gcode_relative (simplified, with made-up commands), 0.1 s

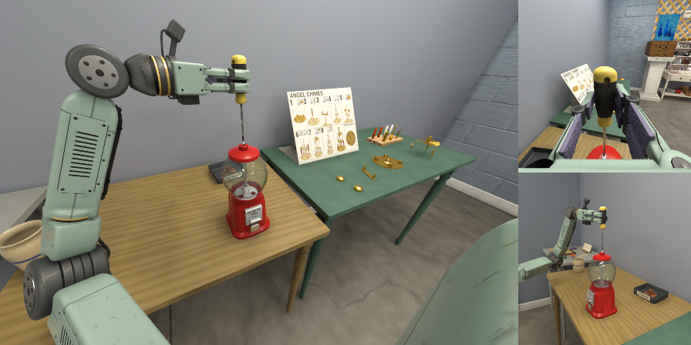R 637 -258 481, 6 -99 -9, -100 -6 0, 31. Base. Camera 230 -49 523, 70 -46 -55, -55 -83 0

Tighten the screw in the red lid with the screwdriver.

G91 G1 X-0.6 Y-0.8 Z0.1 A0.0 B0.0 C4.1 S18.8
